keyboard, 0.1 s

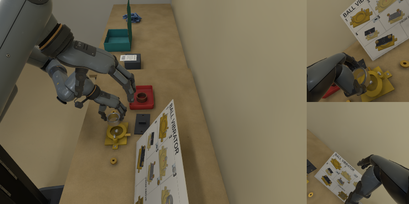R -116 305 371, 0 100 0, 99 0 13, 96, tips 17 -13 122, 29 106 123, 6 107 125, -18 107 121. L -181 665 625, 0 100 -1, -99 0 -12, 51, tips 18 -13 124, 27 -81 125, 6 -81 124, -14 -43 56. Base. Camera 778, 0 68 74, 100 1 0

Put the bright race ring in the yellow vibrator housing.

L> d1 f6 x15
